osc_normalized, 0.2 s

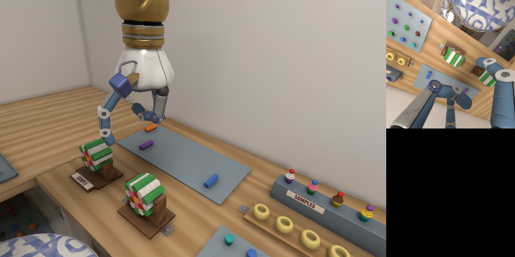R 355 -15 1048, 0 0 -100, 16 99 0, 86, tips 0 26 99, 55 31 147, -55 32 147. Base. Camera 81 -240 1252, 79 39 -48, 47 -88 7

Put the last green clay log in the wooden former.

done
